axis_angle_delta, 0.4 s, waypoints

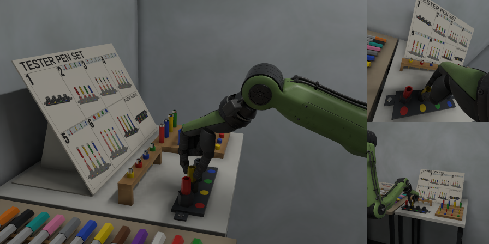R 449 -214 906, 10 13 -99, 92 -38 4, 4, tips 15 34 124, 15 61 125, 7 45 64, -10 43 56. Camera 269 366 1208, 31 -90 -31, -94 -34 3

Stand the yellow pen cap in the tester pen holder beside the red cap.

position: 0.0 0.0 1.2; gripper: 1.0; thumb: 0.0 -0.5 0.0; index: 0.0 0.5 0.0; middle: 0.0 0.0 0.0; ring: 0.0 0.0 0.1
